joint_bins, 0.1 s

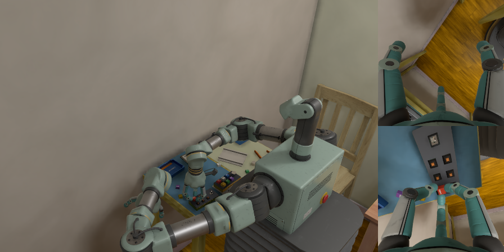R joints 76 0 -89 95 -143 114 110, 408 90 40, 2 -2 -100, -61 79 -3, 17, tips 0 -16 147, 14 8 146, -14 9 147. L joints 70 73 -74 131 -149 107 -87, 418 369 105, 30 12 -95, -32 -92 -21, 142, tips 0 82 147, 71 -41 147, -71 -41 147. Torso joints 345. Base. Camera -406 955 1211, 58 -59 -56, -70 -72 2

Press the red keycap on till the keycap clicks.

129 127 129 129 129 129 128 39 128 127 128 129 128 128 127 129 128 128 128 128 128 128 128 128 255 128 128 128 128 128 128 128 128 128 128 128 128 128
